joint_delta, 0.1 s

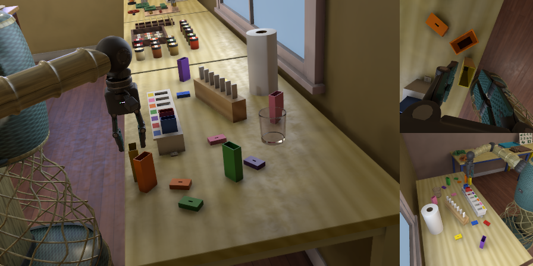R joints 121 76 67 121 100 93 -56, 583 -416 119, 0 0 -100, -98 -17 0, 43. Torso joints 553. Camera 802 -1383 604, -3 89 -45, 99 -2 -11

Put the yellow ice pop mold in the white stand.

R490504490506486484501500
